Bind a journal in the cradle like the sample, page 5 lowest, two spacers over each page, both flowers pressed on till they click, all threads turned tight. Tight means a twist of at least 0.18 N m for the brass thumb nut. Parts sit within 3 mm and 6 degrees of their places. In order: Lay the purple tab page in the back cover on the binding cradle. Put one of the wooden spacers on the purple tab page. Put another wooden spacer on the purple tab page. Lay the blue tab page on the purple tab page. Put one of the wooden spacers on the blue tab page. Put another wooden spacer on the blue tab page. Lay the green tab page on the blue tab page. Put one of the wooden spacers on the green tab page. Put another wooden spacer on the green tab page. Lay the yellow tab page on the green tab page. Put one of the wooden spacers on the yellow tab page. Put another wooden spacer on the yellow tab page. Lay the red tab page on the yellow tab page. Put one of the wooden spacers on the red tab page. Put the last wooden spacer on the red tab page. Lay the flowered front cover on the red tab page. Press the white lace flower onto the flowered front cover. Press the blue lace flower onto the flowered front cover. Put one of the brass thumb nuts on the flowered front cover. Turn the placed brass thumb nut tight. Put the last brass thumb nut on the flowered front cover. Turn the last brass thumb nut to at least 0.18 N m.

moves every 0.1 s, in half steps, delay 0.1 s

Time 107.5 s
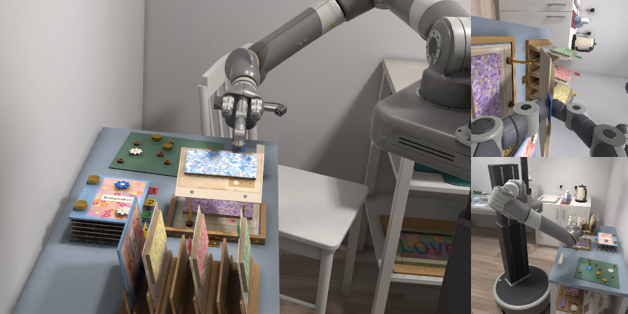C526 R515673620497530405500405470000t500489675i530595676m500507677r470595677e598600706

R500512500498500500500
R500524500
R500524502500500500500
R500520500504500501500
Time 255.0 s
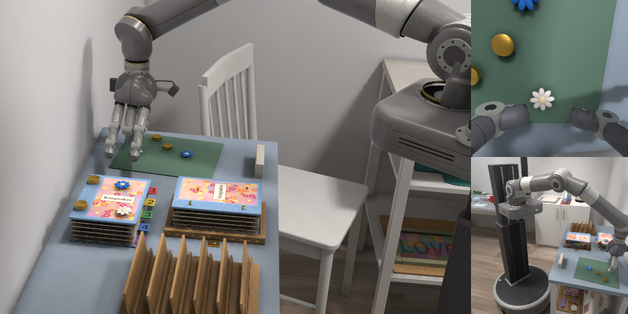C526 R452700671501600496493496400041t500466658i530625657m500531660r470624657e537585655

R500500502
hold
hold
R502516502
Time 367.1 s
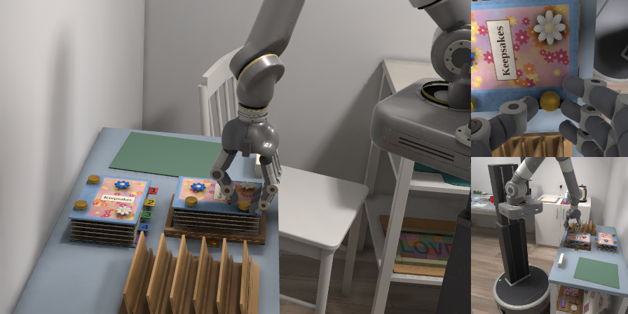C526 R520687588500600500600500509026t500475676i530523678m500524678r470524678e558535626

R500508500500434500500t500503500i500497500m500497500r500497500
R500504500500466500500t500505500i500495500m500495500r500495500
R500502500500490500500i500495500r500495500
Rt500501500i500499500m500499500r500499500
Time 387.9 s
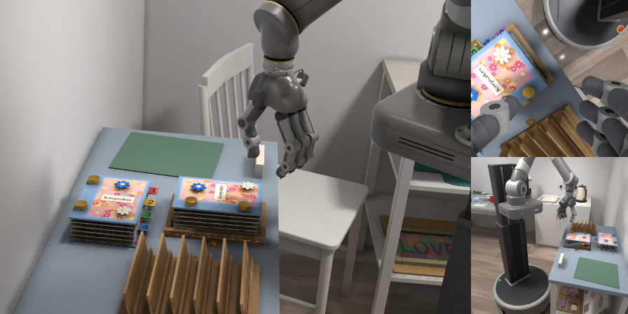C526 R532662588503600497578496437069t500453676i530545678m500545678r470546678e598530558

done
